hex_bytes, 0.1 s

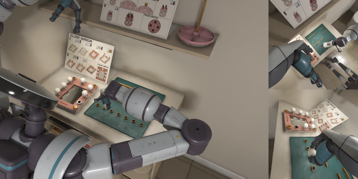R -148 906 776, 0 100 -1, -38 1 93, 31, tips 21 32 153, 34 83 155, 9 82 154. L -325 430 881, -28 74 -61, -54 -65 -53, 119, tips 21 14 152, 30 -130 154, 6 -130 154. Base. Camera 1017, 2 70 71, 100 -3 0

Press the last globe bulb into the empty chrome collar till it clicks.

8DF8D37F4800800800DDB800800800800800800800800800800800800800800800000800800800800800800800800800800800800
